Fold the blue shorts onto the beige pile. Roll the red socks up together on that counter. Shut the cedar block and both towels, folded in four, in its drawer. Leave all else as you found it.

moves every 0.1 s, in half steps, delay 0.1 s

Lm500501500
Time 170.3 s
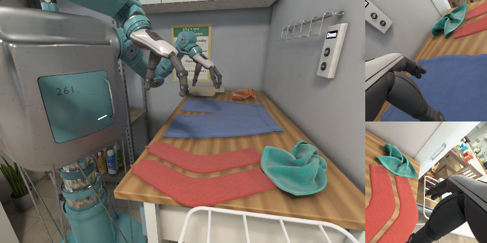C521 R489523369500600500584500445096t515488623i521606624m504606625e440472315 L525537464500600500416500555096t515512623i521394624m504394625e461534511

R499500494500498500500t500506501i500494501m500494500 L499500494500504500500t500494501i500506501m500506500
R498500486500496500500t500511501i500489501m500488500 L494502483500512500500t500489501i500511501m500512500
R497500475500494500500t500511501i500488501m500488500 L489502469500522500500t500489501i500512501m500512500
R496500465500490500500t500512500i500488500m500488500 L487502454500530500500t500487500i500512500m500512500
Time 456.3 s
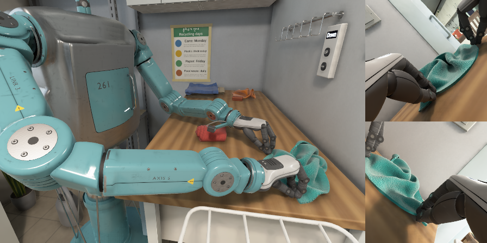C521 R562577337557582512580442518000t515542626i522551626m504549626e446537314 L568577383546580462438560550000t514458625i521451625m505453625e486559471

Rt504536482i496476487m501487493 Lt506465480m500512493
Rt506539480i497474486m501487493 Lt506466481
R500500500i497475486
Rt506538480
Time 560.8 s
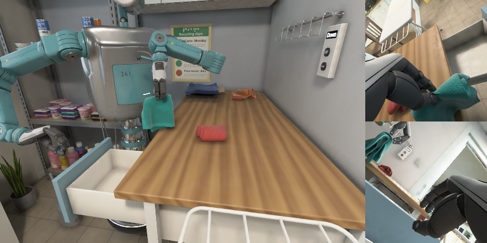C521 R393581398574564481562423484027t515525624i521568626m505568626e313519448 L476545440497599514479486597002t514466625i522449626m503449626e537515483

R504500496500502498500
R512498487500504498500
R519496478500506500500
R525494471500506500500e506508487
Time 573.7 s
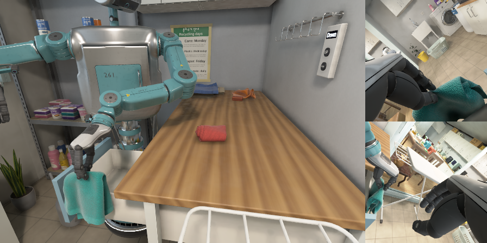C521 R382540367520596481569472433027t515525624i521568626m505568626e301508438 L432579360494595470518531593002t516465625i522447626m504448627e503532436

L506524533502500500500
L506524533
L508526533504500498500
L506528533504500498500
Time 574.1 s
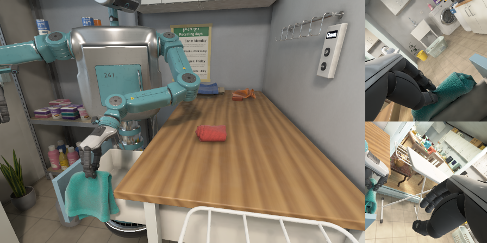C521 R382540367520596481569472433027t515525624i521568626m505568626e301508438 L433585368494595471518530594002t516465625i522447626m504448627e506536439

L504530533504500498500
L506532533504500498500
L507532531504500498500
L507532529506500501500
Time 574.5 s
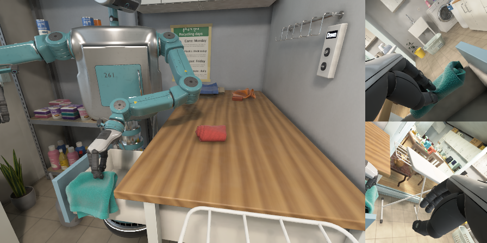C521 R382540367520596481569472433027t515525624i521568626m505568626e301508438 L435591375495596474518527595002t516465625i522447626m504448627e507540442

L505530527506500501500
L505530527504500498500e507508509
L505528527504500498500
L505528527506500499500
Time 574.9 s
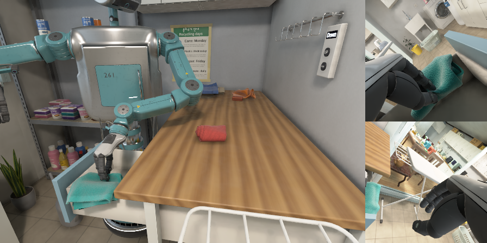C521 R382540367520596481569472433027t515525624i521568626m505568626e301508438 L436598381495597477518523596002t516465625i522447626m504448627e509542445

L505528525506500499500
L505528523506500499500
L503528523506500499500
L503530523506500499500
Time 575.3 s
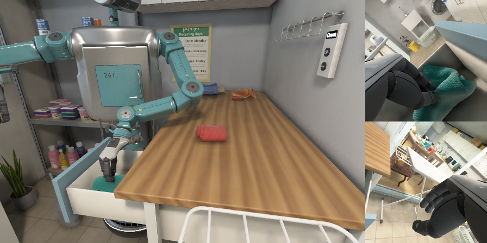C521 R382540367520596481569472433027t515525624i521568626m505568626e301508438 L437604387496598482518518597002t516465625i522447626m504448627e509544447

L506528521506500499500
L504522517
L503516510504500498500
L502508504
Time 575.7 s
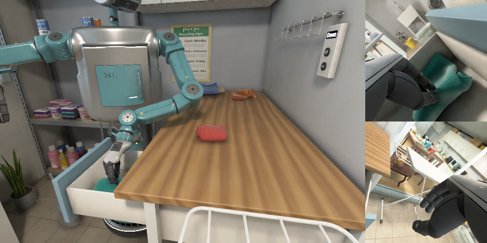C521 R382540367520596481569472433027t515525624i521568626m505568626e301508438 L437609390497599485518515597002t516465625i522447626m504448627e509546449

L500502500500500500500
L500500500
hold
hold
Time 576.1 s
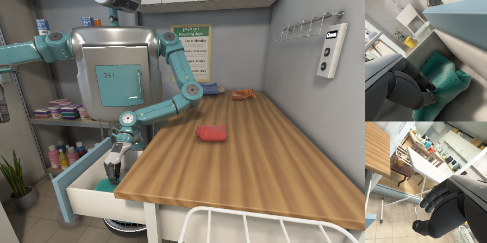C521 R382540367520596481569472433027t515525624i521568626m505568626e301508438 L438610391497599486518514597002t516465625i522447626m504448627e509546449

L502502504
L503504508
L503504510
L503506510
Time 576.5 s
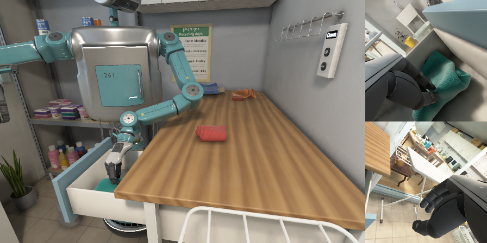C521 R382540367520596481569472433027t515525624i521568626m505568626e301508438 L438610392497599486518514597002t516465625i522447626m504448627e510547450

L501506510
L501506510e504498500
L503506510
L503506508
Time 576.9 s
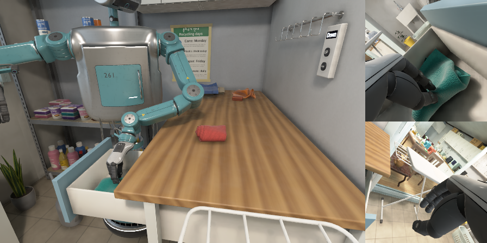C521 R382540367520596481569472433027t515525624i521568626m505568626e301508438 L439612394497599486518515597002t516465625i522447626m504448627e510547451

L503508510
L503506508
L503506508
L503506508
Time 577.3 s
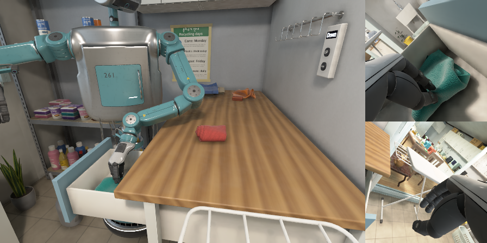C521 R382540367520596481569472433027t515525624i521568626m505568626e301508438 L439613396497599486518514597002t516465625i522447626m504448627e511548452

L503508510
L503508510
L501508508
L501508508
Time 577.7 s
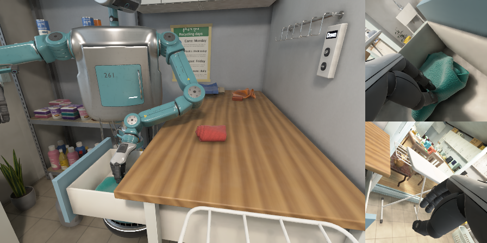C521 R382540367520596481569472433027t515525624i521568626m505568626e301508438 L440615398497599486518514597002t516465625i522447626m504448627e512549454

L501508508
L503508508
L503510508
L503510508
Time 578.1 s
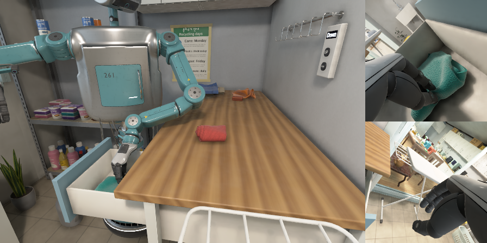C521 R382540367520596481569472433027t515525624i521568626m505568626e301508438 L440616400497599486518515597002t516465625i522447626m504448627e512550455

L501508506
hold
hold
L500500500500500500500
hold
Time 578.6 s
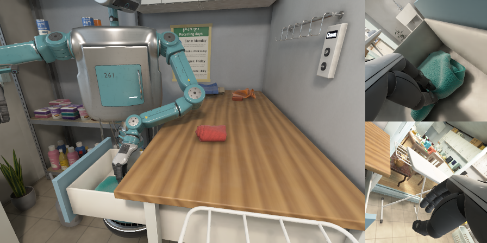C521 R382540367520596481569472433027t515525624i521568626m505568626e301508438 L440616400497599485518515597002t516465625i522447626m504448627e512550455

hold
hold
L500500500
hold
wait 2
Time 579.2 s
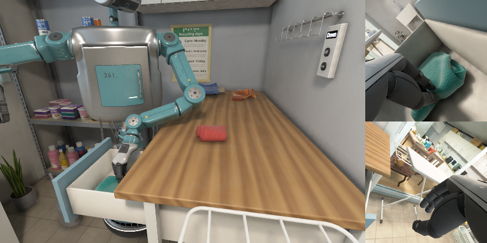C521 R382540367520596481569472433027t515525624i521568626m505568626e301508438 L440616400497599485518515597002t516465625i522447626m504448627e512550455

hold
L500502500t504465483i496524488m501512492
L502506502t501483493i499505498m500500497
L502506504502500498500t500504499i499488500m501487500
L504504502t499513500i499482499m501485499
Lt500515500i499484498m502484499
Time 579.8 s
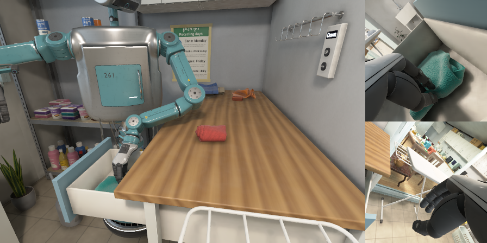C521 R382540367520596481569472433027t515525624i521568626m505568626e301508438 L440617401498599486518514597014t515468624i521439626m503439625e512550455

L500502498i499484498m502484499
Lt500504500i499489498m502487500
Li499492499m501491500
Lt500499500
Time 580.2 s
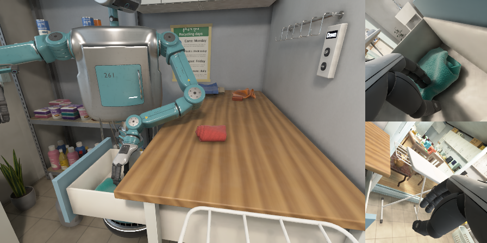C521 R382540367520596481569472433027t515525624i521568626m505568626e301508438 L440617401498599486518514597041t515479625i520423624m505422625e512550455

L500498502i500503501m500499500
Li501506502m500501501
L500498502m499503501
L502498502m499505501
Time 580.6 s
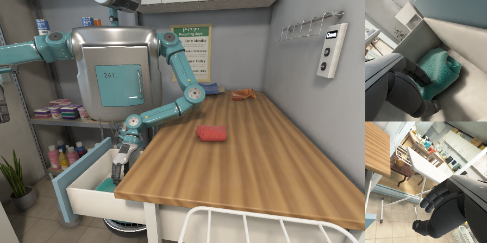C521 R382540367520596481569472433027t515525624i521568626m505568626e301508438 L440617401498599486518514597038t515478624i521427626m505423625e512550455

Li500502500m499505500
L500498502
L500498502
hold
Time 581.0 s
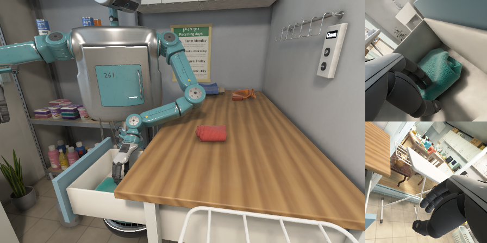C521 R382540367520596481569472433027t515525624i521568626m505568626e301508438 L440616401498599486518514597035t515478625i521428626m504428625e512550456

L502500502m500501500
L500498504
hold
hold
hold
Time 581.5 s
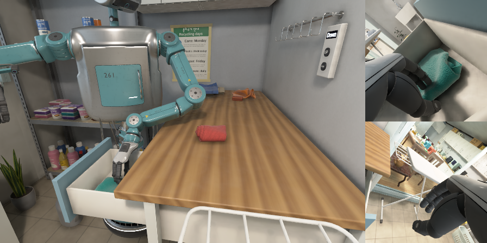C521 R382540367520596481569472433027t515525624i521568626m505568626e301508438 L440616402498599486518514597035t515478625i521428626m504428625e513550456

L500496500
L500492500
L502484498502500500500
L500478498504502500500
L498474500504502500500
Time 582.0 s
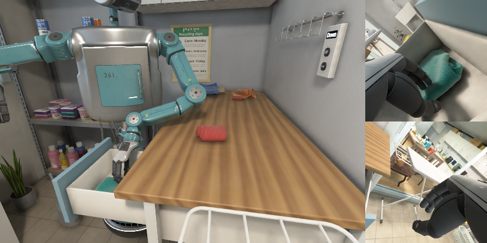C521 R382540367520596481569472433027t515525624i521568626m505568626e301508438 L441613402497599488519513597035t515478625i521428626m504428625e514549455

L500470498
L500468498504500500500
L500466498504500498500e506482483
L500462498504500498500e504480480
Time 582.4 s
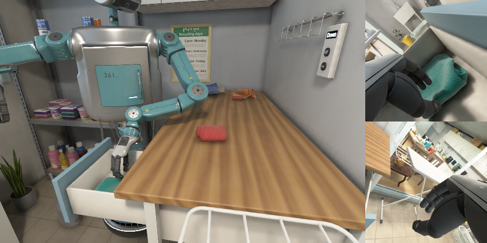C521 R382540367520596481569472433027t515525624i521568626m505568626e301508438 L440607402497599490519510598035t515478625i521428626m504428625e515546453

L500458496506500499500e504480480
L501454494506500499500e504480482
L501452494506500499500e504478480
L499448494506500499500e502474478
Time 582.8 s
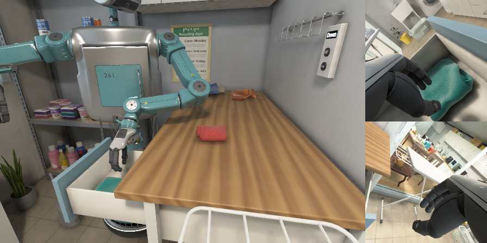C521 R382540367520596481569472433027t515525624i521568626m505568626e301508438 L441598401498600494519507598035t515478625i521428626m504428625e517541449

L499444492506500499500
L499438490506500499500
L501438492506500499500
L501448492
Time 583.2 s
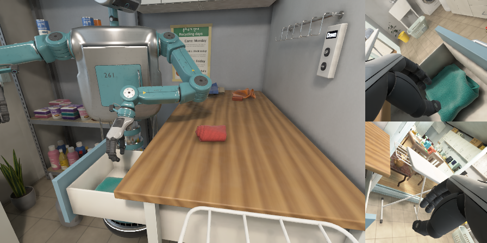C521 R382540367520596481569472433027t515525624i521568626m505568626e301508438 L441585399499600498519502598035t515478625i521428626m504428625e517536444

L501462494504500498500
L500480496
L500494500500500500500
L500500500
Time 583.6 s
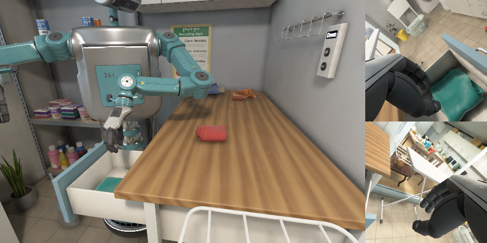C521 R382540367520596481569472433027t515525624i521568626m505568626e301508438 L441578399500600500519500598035t515478625i521428626m504428625e517534442

hold
L500498498t500503500i500498500m500497500
L499486494t500508500i500492500m500492500
L499470490498498500500t500513500i500487500m500487500
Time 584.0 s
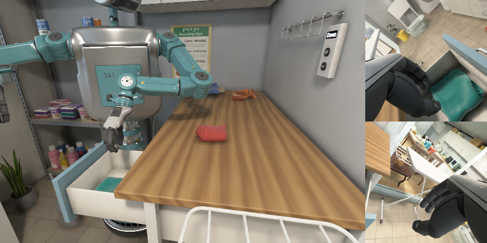C521 R382540367520596481569472433027t515525624i521568626m505568626e301508438 L441577398500600500519500598040t515480625i521426626m504426625e517533442

L502454484t500517500i500483500m500483500e500474482
L504444480498496500500t500519500i500482500m500482500e500468480
L507444477496496500500t500518500i500483500m500483500e502470484
L509450477496496502500e503476488
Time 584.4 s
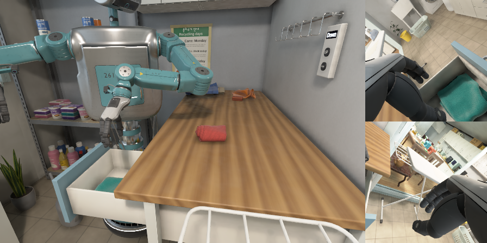C521 R382540367520596481569472433027t515525624i521568626m505568626e301508438 L442565393500600497516503599088t515505625i521401626m504402626e517527438

L515462477
L519468476498498500500
L527472475496496500500
L537474474
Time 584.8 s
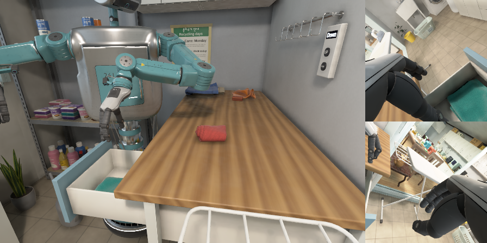C521 R382540367520596481569472433027t515525624i521568626m505568626e301508438 L446559389499600495514505599093t515508624i521399626m504399625e519523438

L547478473498498500500
L554480470498498500500
L560484470498498502500
L562486471498498502500
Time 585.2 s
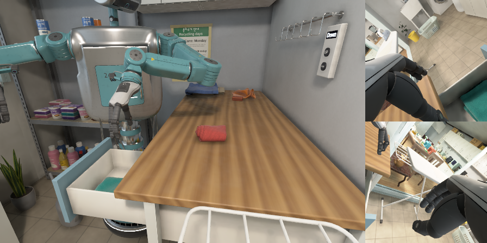C521 R382540367520596481569472433027t515525624i521568626m505568626e301508438 L459554382499600494513506599093t515508624i521399626m504399625e526520441

L555492476498498500500
L542496483e524486515
L523500491
hold
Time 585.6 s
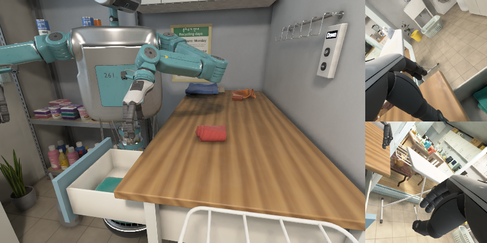C521 R382540367520596481569472433027t515525624i521568626m505568626e301508438 L466553379499600493512507599093t515508624i521399626m504399625e532518444

hold
hold
B500500503
B499501510
B498502521
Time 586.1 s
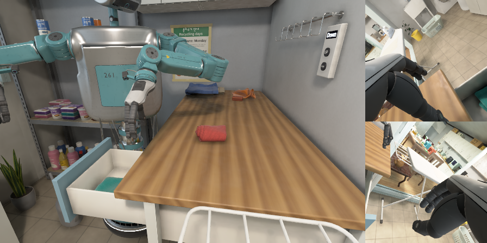C521 R384540366520596481570472434027t515525624i521568626m505568626e302508437 L468554380499600493511507599093t515508624i521399626m504399625e533518446

B497503532
B496504543
B496505552
B495506559
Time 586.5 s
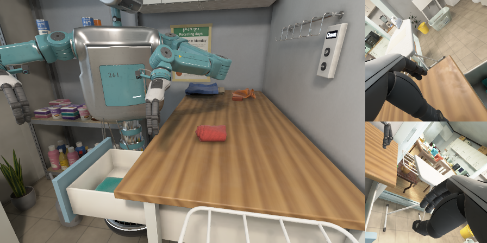C521 R403540365522596484578472443027t515525624i521568626m505568626e313508424 L484554389500600493498507600093t515508624i521399626m504399625e540518463

B494507565
B494507571
B493507574
B493507575
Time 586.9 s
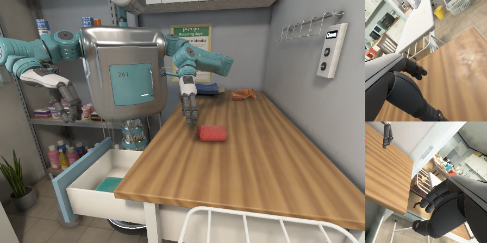C521 R436540367525596489588473462027t515525624i521568626m505568626e335508406 L510554408502600493476507597093t515508624i521399626m504399625e549518493

B493507575
B493507574
B494507571
B494506566
